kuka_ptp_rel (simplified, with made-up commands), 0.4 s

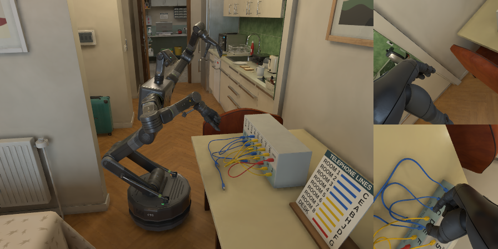R joints 115 76 -91 133 70 -71 -40, 471 -308 948, 64 -51 -57, 25 84 -48, 13, tips 15 27 124, 15 67 125, 7 43 74, -10 40 66, -21 40 59. L joints 156 52 -83 87 101 -112 38, 400 299 1266, 0 0 -100, -100 0 0, 96, tips 15 12 123, 21 -106 124, 4 -106 125, -13 -107 122, -28 -104 102. Torso joints 177. Base. Camera 511 -1633 1557, -15 90 -40, 99 15 -2

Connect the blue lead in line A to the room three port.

R: PTP_REL {A1 -1.87, A2 2.73, A3 1.81, A4 -3.59, A5 -2.65, A6 -3.01, A7 21.10}
R: GRIP(13.7)
